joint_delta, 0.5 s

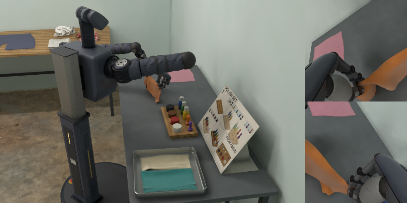R joints 103 50 -118 130 53 -74 104, 455 -185 123, -10 5 -99, 96 -25 -11, 0, tips 17 33 124, 24 45 124, 6 43 124, -10 43 56, -22 42 51. L joints 69 22 -73 98 53 -76 40, 538 -13 128, -10 5 -99, -84 54 11, 0, tips 15 -34 125, 25 -49 125, 8 -49 126, -10 -43 56, -22 -42 51. Torso joints 670. Base. Camera -996 -1266 1070, 68 54 -50, 62 -79 -1

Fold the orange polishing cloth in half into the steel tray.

R501499489446526544454500t500517494i496493497m499494497r500500500l500500500 L500448494385511531447500t503475490i496511495m496512493r499500500l501501501 B500500500
